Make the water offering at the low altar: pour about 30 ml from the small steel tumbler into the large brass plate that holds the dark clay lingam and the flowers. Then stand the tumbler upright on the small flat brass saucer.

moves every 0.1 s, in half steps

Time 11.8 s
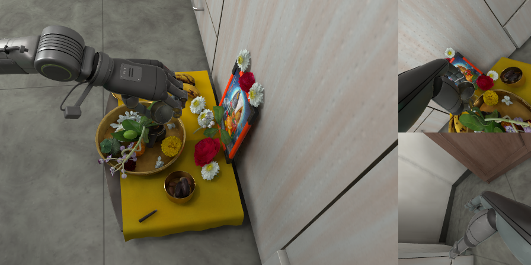C555 R508617126595512530525534409114t518487647i525624648m505625649r485625645l467623622e371619114 L491644363532592523405531505044t518475648i525412649m505413649r485418645l468416630e365611356

L496508487541500482500
L494508487537500483500
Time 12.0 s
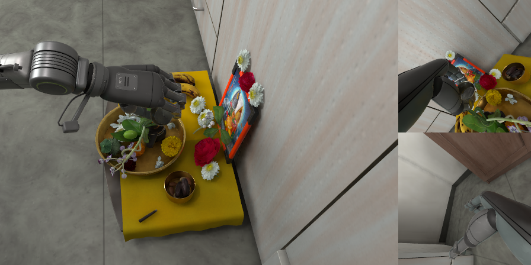C555 R508617126595512530525534409114t518487647i525624648m505625649r485625645l467623622e371619114 L491644363536587533407535509044t519475648i525412649m505413649r485418645l468416630e363616349

L494510489532500486500
L495508491528500488500
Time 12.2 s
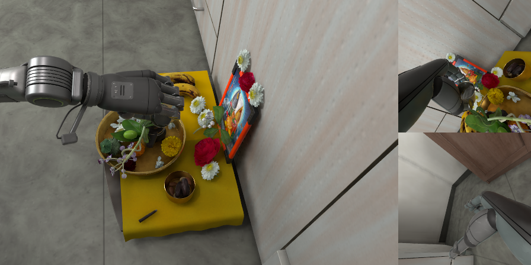C555 R508617126595512530525534409114t518487647i525624648m505625649r485625645l467623622e371619114 L491645362540582541408538513044t519475648i525412649m505413649r485418645l468416630e361619343

L495510491526500490500t500482497m500507498
L497510493524500489500
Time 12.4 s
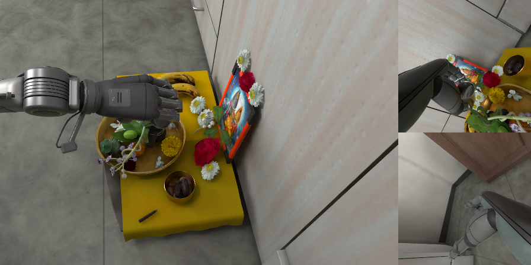C555 R508617126595512530525534409114t518487647i525624648m505625649r485625645l467623622e371619114 L490646362542577547410540516044t519475648i525413649m505413649r485418645l468416630e360621339

L497510492524500489500
L495510493526500488500
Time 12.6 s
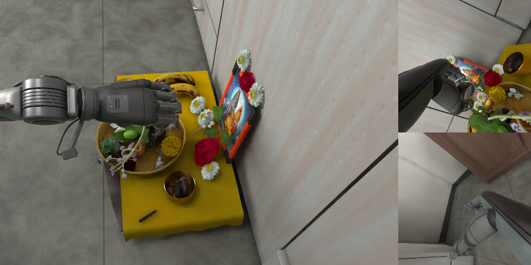C555 R508617126595512530525534409114t518487647i525624648m505625649r485625645l467623622e371619114 L490646362544574551411541517044t518475648i525413649m505414649r485418645l468416630e359623334

L495512491524500489500
L497510493522500489500
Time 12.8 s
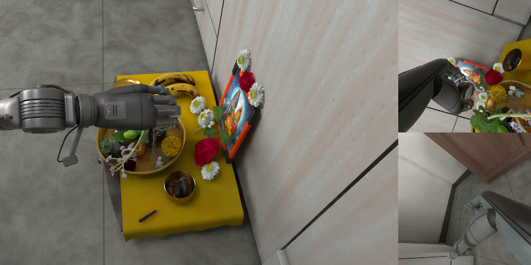C555 R508617126595512530525534409114t518487647i525624648m505625649r485625645l467623622e371619114 L490647361547567557412543521044t518475648i525413649m505414649r485418645l468416630e358624330

L499508494517500492500
L499504496
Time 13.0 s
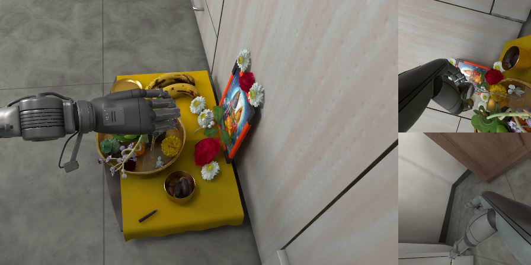C555 R508617126595512530525534409114t518487647i525624648m505625649r485625645l467623622e371619114 L490648361549563561413544524044t518475648i525413649m505414649r485418645l468416630e358626327

hold
hold
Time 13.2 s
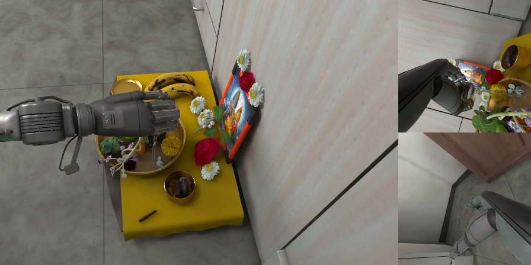C555 R508617126595512530525534409114t518487647i525624648m505625649r485625645l467623622e371619114 L490648361549561562414544524044t518475648i525413649m505414649r485418645l468416630e357626325

hold
hold
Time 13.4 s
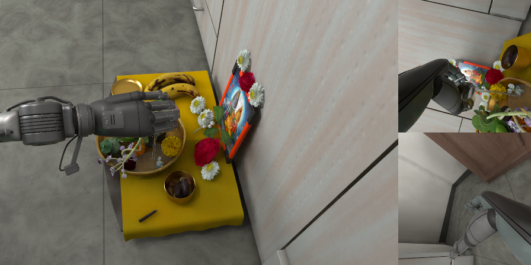C555 R508617126595512530525534409114t518487647i525624648m505625649r485625645l467623622e371619114 L490648361549561562414544525044t518475648i525413649m505414649r485418645l468416630e357626325

hold
hold
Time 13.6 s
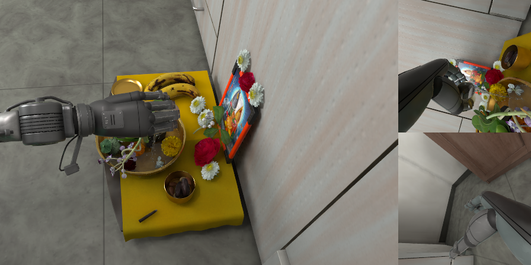C555 R508617126595512530525534409114t518487647i525624648m505625649r485625645l467623622e371619114 L490648361549561562414544524044t518475648i525413649m505414649r485418645l468416630e357626325

L500494502493500503500
L501488504485500506500
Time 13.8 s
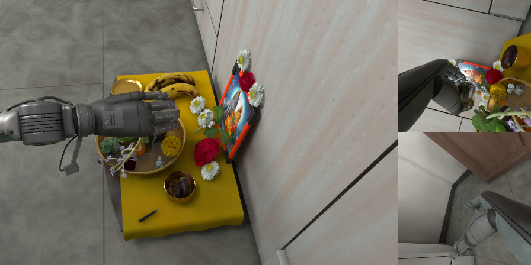C555 R508617126595512530525534409114t518487647i525624648m505625649r485625645l467623622e371619114 L490648361549562561414544524044t518475648i525413649m505414649r485418645l468416630e357626326

L503482508474500510500
L505478511468500514500
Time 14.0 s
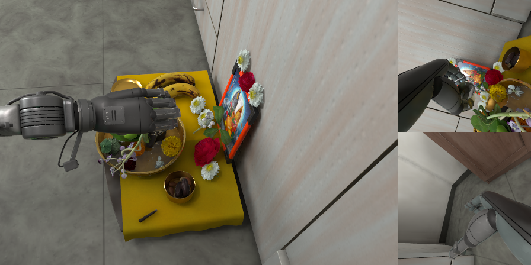C555 R508617126595512530525534409114t518487647i525624648m505625649r485625645l467623622e371619114 L490648361547567558412543521044t518475648i525413649m505414649r485418645l468416630e358625329

L506476511461500517500
L506476511457500518500
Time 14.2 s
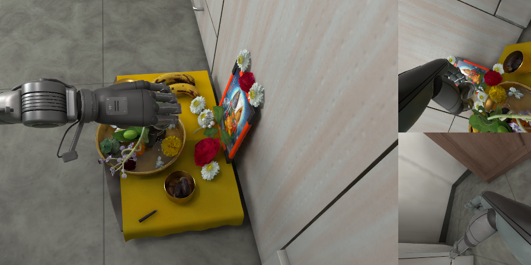C555 R508617126595512530525534409114t518487647i525624648m505625649r485625645l467623622e371619114 L491646362544574550411541517044t518475648i525413649m505414649r485418645l468416630e360622336

L504478513455500520500
L504480513454500522500
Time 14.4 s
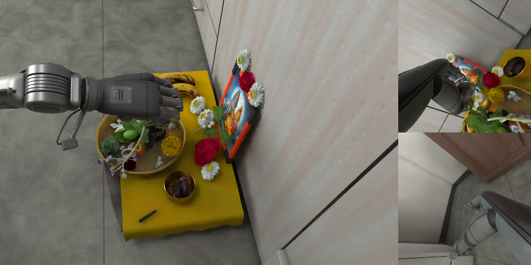C555 R508617126595512530525534409114t518487647i525624648m505625649r485625645l467623622e371619114 L491645362540582541408538512044t518475648i525413649m505414649r485418645l468416630e362619344

L504482513454500522500
L506484513455500520500
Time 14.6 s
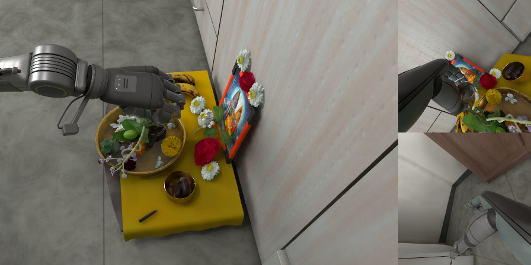C555 R508617126595512530525534409114t518487647i525624648m505625649r485625645l467623622e371619114 L491644363534589529406534507044t518475648i525413649m505414649r485418645l468416630e364614351

L504486513455500520500
L505488511453500519500
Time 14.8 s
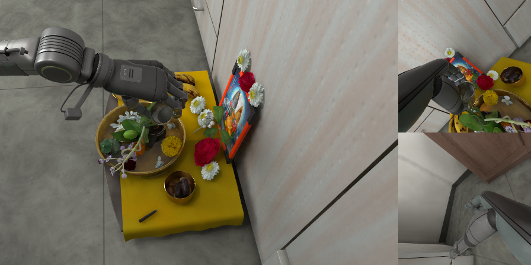C555 R508617126595512530525534409114t518487647i525624648m505625649r485625645l467623622e371619114 L491644363529594518404529503044t518475648i525413649m505414649r485418645l468416630e367610358

L505490511452500521500
L505492511452500521500
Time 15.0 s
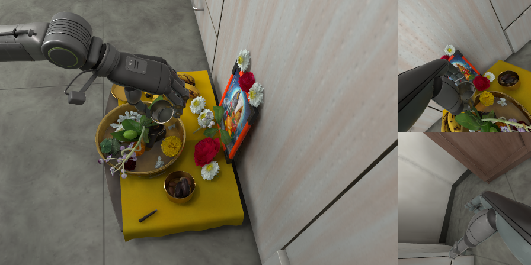C555 R508617126595512530525534409114t518487647i525624648m505625649r485625645l467623622e371619114 L491643364523597505403523500044t518475648i525413649m505414649r485418645l468416630e369605364

L500492516455498520500
L495492523455494516500
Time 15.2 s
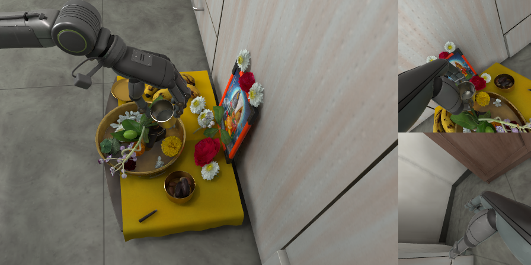C555 R508617126595512530525534409114t518487647i525624648m505625649r485625645l467623622e371619114 L491643364517598492402517497044t518475648i525413649m505414649r485418645l468416630e372601368

L480492542456486514500
L467492558460478510500
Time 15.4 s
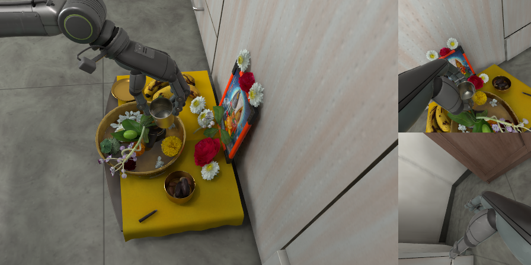C555 R508617126595512530525534409114t518487647i525624648m505625649r485625645l467623622e371619114 L490643366513597480401512492044t518475648i525413649m505414649r485418645l468416630e373598371

L455494572464468509500
L450496580471462508500
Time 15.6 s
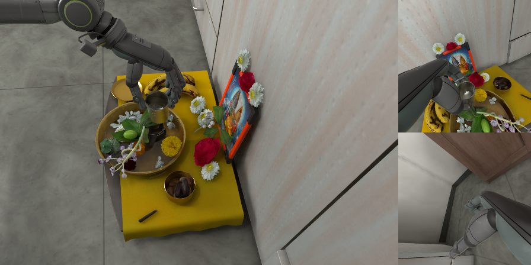C555 R508617126595512530525534409114t518487647i525624648m505625649r485625645l467623622e371619114 L487642371513595471402508484044t518475648i525413649m504414649r485418645l468416630e370592375

L450500578477456505500
L453500570483454504500
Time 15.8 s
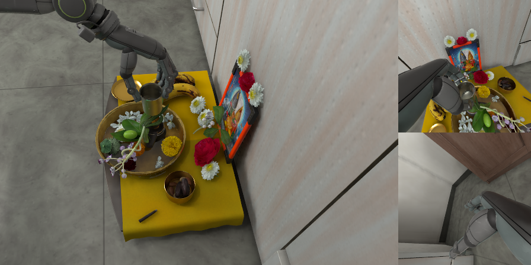C555 R508617126595512530525534409114t518487647i525624648m505625649r485625645l467623622e371619114 L484642376514593466403505475044t518475648i525413649m504414649r485418645l468416630e366588378

L457502560490452503500
L459504559494450501500
